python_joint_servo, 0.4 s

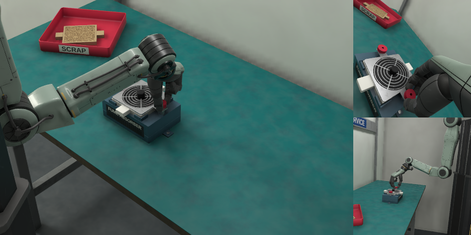R joints 50 -2 108 27 -81 -48, 433 -254 101, -1 0 -100, 100 0 -1, 17, tips 19 38 148, 31 74 150, 7 75 149, -13 48 75. Torso joints 834. Base. Camera -693 -530 992, 76 16 -63, 21 -98 1
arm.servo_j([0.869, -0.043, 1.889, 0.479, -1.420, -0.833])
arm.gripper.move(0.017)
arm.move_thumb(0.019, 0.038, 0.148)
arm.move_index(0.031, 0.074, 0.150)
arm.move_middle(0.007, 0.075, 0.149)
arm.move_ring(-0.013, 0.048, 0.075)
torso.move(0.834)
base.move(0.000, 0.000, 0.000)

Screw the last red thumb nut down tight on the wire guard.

arm.servo_j([0.724, -0.147, 1.993, 0.138, -1.214, -0.226])
arm.gripper.move(0.002)
arm.move_thumb(0.022, 0.061, 0.140)
arm.move_index(0.029, 0.062, 0.146)
arm.move_middle(0.007, 0.063, 0.144)
arm.move_ring(-0.013, 0.049, 0.070)
